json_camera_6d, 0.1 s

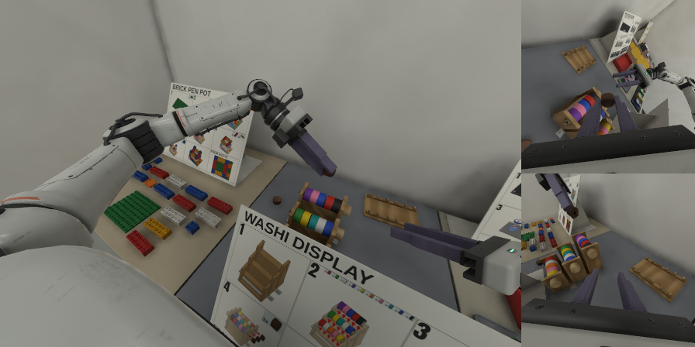R 350 140 424, -41 -7 91, 91 -6 40, 46. L 171 -12 456, 69 73 3, 22 -16 -96, 31. Base. Camera 510, 0 -77 -63
{"right": {"position": [0.350, 0.140, 0.424], "rotation": [-0.031, -0.996, -0.089, 0.914, -0.065, 0.402], "gripper": 0.046}, "left": {"position": [0.171, -0.012, 0.456], "rotation": [0.693, -0.669, 0.270, 0.219, -0.162, -0.962], "gripper": 0.031}, "base": [0.000, 0.000, 0.000]}

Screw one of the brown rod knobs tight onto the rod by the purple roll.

{"right": {"position": [0.338, 0.136, 0.434], "rotation": [-0.285, -0.911, -0.297, 0.859, -0.381, 0.343], "gripper": 0.046}, "left": {"position": [0.141, -0.027, 0.472], "rotation": [0.714, -0.699, -0.046, -0.063, 0.001, -0.998], "gripper": 0.023}, "base": [0.000, 0.000, 0.000]}
